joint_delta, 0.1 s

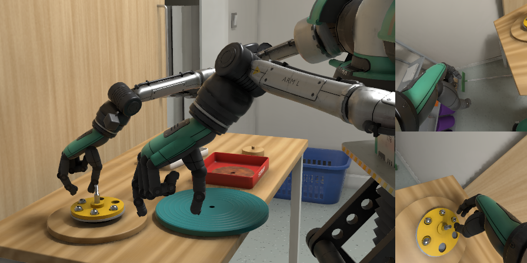R joints 64 44 -72 80 45 -55 44, 618 -231 875, -2 0 -100, 100 -1 -2, 23, tips 16 28 124, 23 66 125, 6 66 125, -10 40 66, -21 39 59. L joints 62 71 -64 136 47 -77 65, 423 199 999, 0 0 -100, -100 0 0, 40, tips 15 -9 124, 15 -85 126, 6 -44 74, -10 -40 66, -21 -39 60. Torso joints 307. Base. Camera 416 922 1292, -5 -97 -25, -100 5 -1

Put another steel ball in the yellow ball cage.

R521569513576517445538503t500499500i500501500m500501500r500500501l500500500 L499499499500498500501501t500500500m500500500r500500500l500500500 T501 B500500500
